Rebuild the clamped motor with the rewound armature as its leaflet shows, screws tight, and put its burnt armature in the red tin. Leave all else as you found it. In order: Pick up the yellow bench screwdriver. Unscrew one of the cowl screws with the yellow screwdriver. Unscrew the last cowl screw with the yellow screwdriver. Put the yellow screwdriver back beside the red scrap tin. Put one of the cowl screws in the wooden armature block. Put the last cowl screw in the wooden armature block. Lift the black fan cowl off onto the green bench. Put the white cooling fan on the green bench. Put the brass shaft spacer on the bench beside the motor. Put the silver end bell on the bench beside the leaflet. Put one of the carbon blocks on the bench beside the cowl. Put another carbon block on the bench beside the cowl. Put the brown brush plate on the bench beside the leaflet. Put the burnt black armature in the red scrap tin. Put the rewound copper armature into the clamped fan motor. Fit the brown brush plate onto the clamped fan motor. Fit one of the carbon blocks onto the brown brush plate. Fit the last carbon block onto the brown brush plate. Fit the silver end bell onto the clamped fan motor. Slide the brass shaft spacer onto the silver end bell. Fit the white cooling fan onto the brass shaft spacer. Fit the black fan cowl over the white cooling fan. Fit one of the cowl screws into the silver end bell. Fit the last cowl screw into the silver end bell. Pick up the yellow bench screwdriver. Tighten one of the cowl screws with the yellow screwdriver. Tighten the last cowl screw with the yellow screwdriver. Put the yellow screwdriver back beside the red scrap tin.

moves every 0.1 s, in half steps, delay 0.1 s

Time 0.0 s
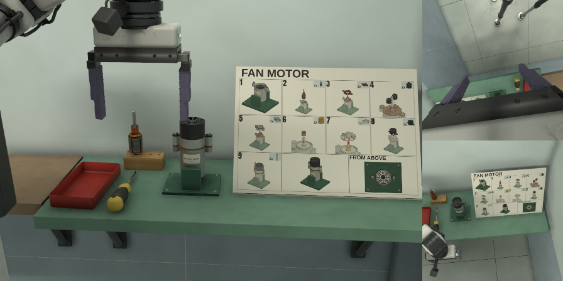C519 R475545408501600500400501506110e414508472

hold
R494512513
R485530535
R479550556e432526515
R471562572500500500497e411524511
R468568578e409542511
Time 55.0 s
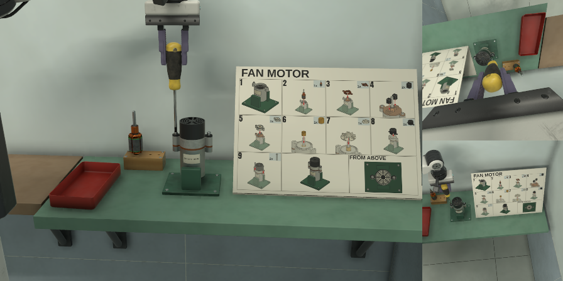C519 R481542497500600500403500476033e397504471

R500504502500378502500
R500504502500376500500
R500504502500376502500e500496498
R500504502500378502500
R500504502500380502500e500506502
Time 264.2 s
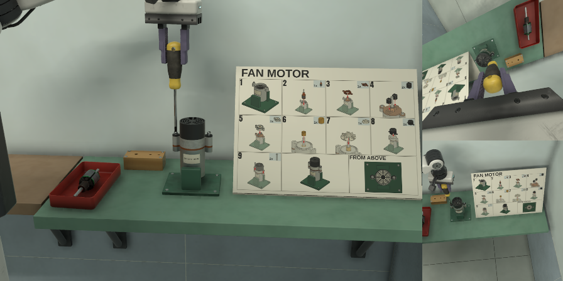C519 R481542497500600501407500537032e398509473

R502504500498506500500
hold
R500502500498492500500
R500492500498450498500
R498484500500406498500
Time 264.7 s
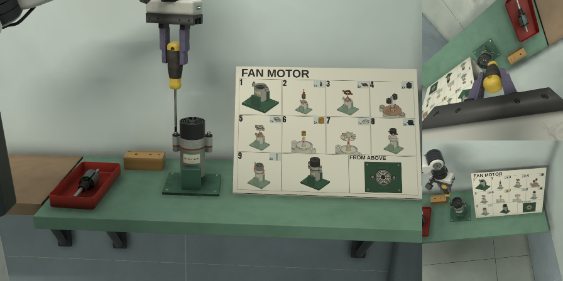C519 R481542497500600500407500536032e398508473

R500484498500384500500
R498494498500380500500
R500502500500380500500
R498506500500380500500
R500502500500380500500
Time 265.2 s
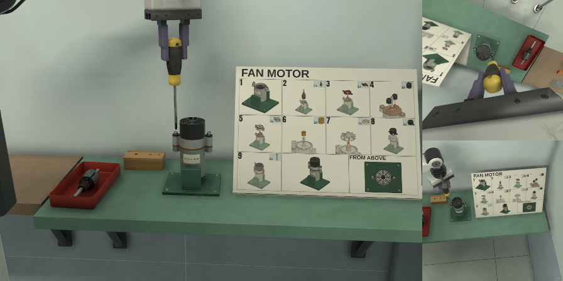C519 R481540497500600500424500435032e397501470

R500500498500380500500e497490494
R500500498500380500500e500494498
R500502500500380502500e500504502
R500500500500378502500
R502500498502378500500e500504502
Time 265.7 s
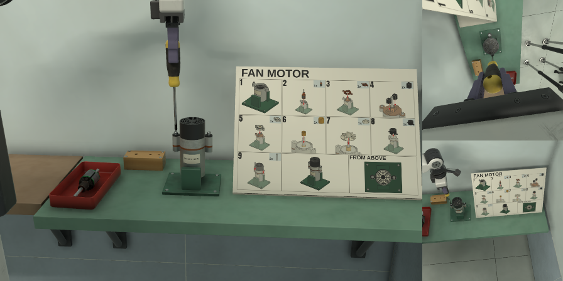C519 R481541497500600500525500403032e397499469

R500498498502380500500
R500500500500380500500e502502502
R502498500500380500500e504502501
R502500500500380500500e504498499
R500500500500380502500e502500500
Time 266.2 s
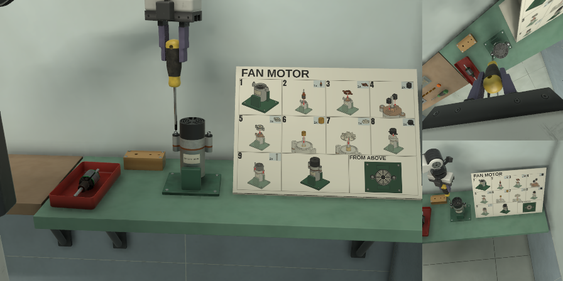C519 R481540496500600500598500480032e397499469

R500498500500378502500
R502500502500378500500e502504502
R500500502502380500500
R500502502500380500500e499492496
R500502500500388500500e500504502
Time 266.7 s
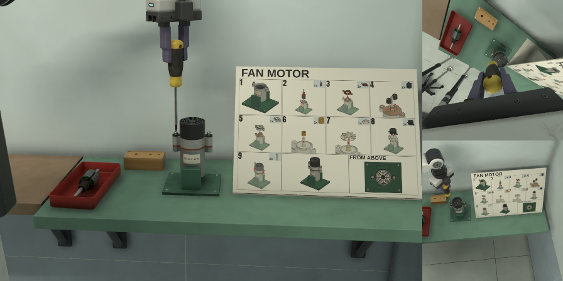C519 R481541497500600500560500580032e397498468

R500508500500430500500
R500512500500482500500
R500508500500544500500
R502504498500594500500
R500504500498618500500
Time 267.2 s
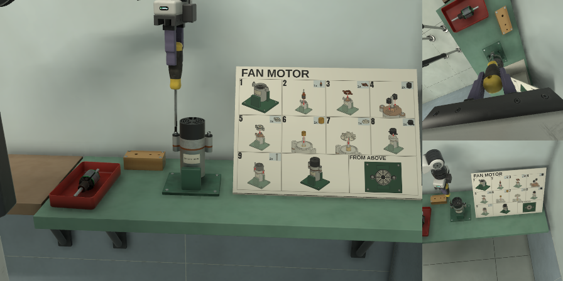C519 R481542497500600500544500590032e397501470

R500504500498622500500
R500504498498622500500
R500504498500624498500
R498504500498624498500
R498504500498622498500
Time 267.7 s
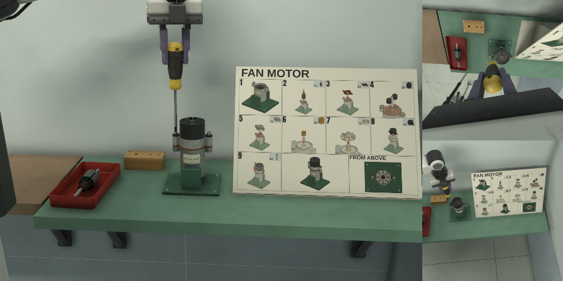C519 R481542496500600501600500500032e397508472

R500504500498622500500
R500504500498622500500e498506502
R500504502498622498500e494498499
R498504500498624498500
R500504500498622498500e498508502
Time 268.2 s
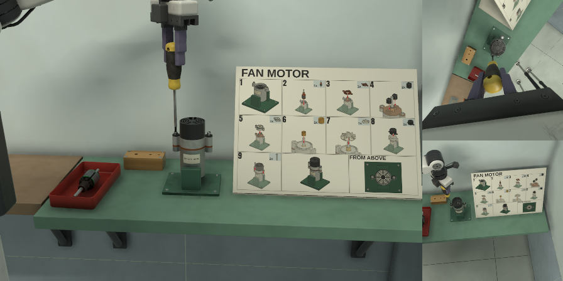C519 R481542496500600501543501410032e397510473

R500504502498622500500e498498498
R500504502498622498500
R500504502498622498500e501510504
R502504502498622500500e500494498
R502504500498622500500
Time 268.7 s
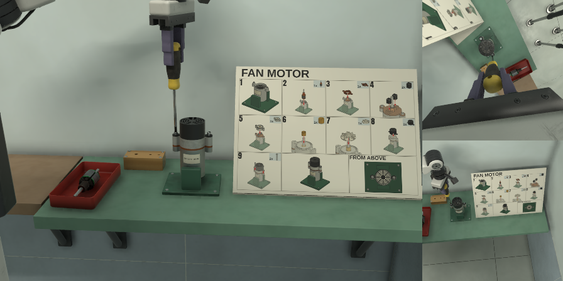C519 R481542497500600500437500422032e398509473

R502504500498622498500
R500504502498622498500e498500500
R502504500498622500500
R502504500498614500500
R502504500498572500500
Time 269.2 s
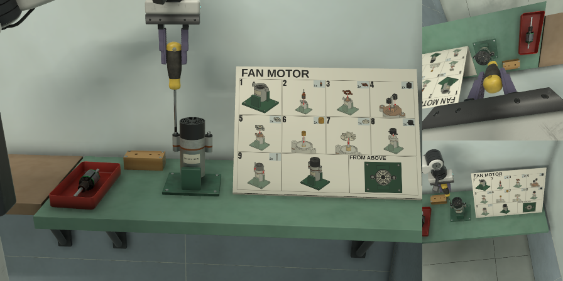C519 R481542497500600501402500522032e398511473

R500504500498528498500
hold
R500504500498500500500
hold
R500502500498492500500
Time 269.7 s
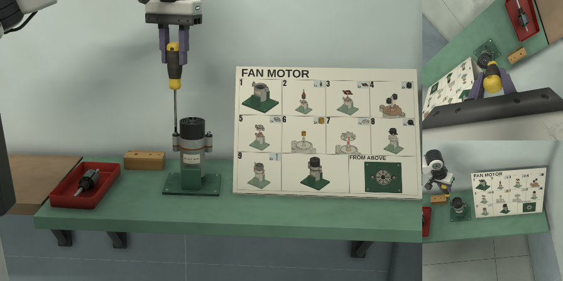C519 R481542497500600500410500543032e398511474

R500492500500450500500
R500484500500404500500
R500484498500384500500
R498494498500380500500
R498502500500380500500
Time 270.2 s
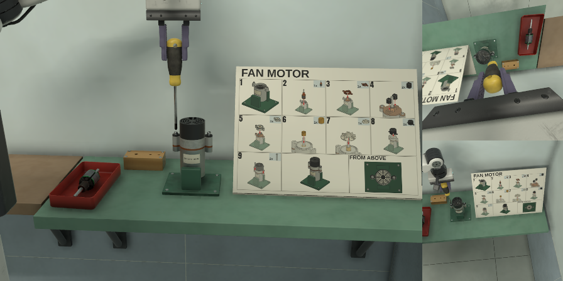C519 R481540497500600500403500475032e398506472

R500506500500380500500
R500504498502380500500e491468485
R498500498502378500500
R500498498500378500500e499486494
R502498500500380500500e502498500
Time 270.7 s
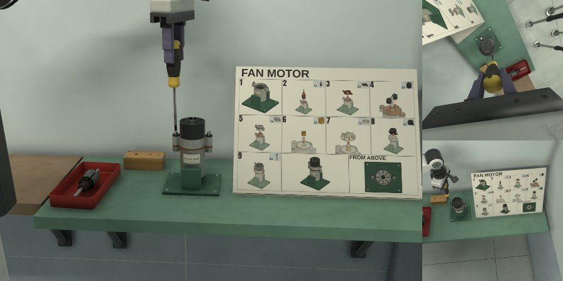C519 R481540497500600500481500402032e396500469

R502502500500380500500e500500500
R500500500502380500500e500500500
R500498498500380500500
R500498500500380500500e502502502
R500500500500380500500
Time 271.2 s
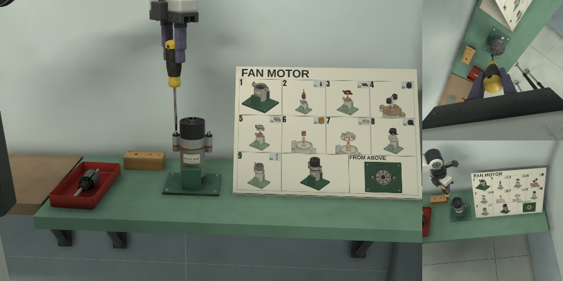C519 R481540496500600500580500440032e396499469

R502502500500380500500e503506504
R502498500500378502500e504502501
R502500500500378502500e504504501
R500500502500380502500e502500500
R500500502500380500500
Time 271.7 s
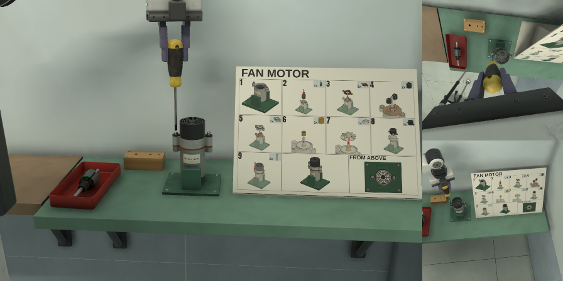C519 R482541496500600500589500546032e397500469

R500500500502380500500e500500500
R500504500502388500500
R500510502500428500500
R500510500498482500500
R500506498500546500500
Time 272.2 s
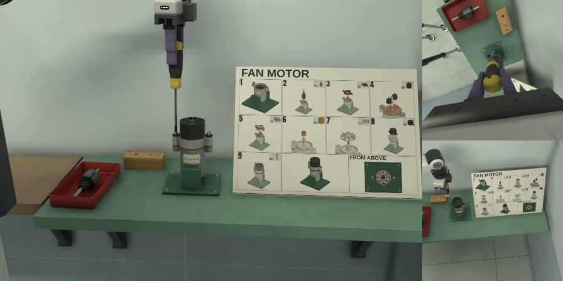C519 R482542497500600500522500598032e397499469

R500504498500594500500
R500504500498616500500e501536516
R500504500498622500500
R500504500498624500500e499516506
R498504500498624498500
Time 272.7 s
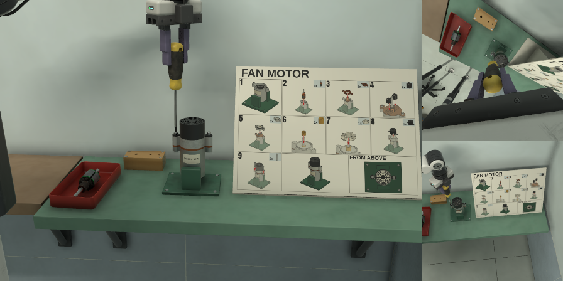C519 R481542496499600500590500543032e397505471

R498504500498622498500
R500504500498622498500
R500504500500622500500
R500504500500622498500
R500504500498622498500e496504501
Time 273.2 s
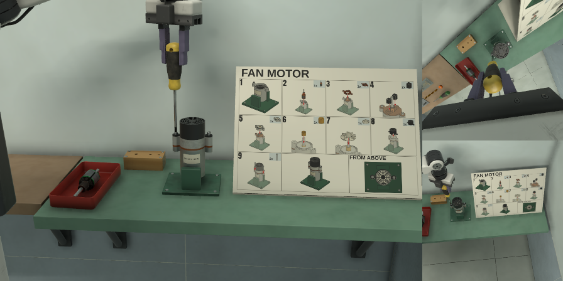C519 R481542496499600501578501438032e398510473

R500504502498624498500
R500504502498624498500
R500504502498622498500e498498500
R500504500498622498500
R500504500498622498500
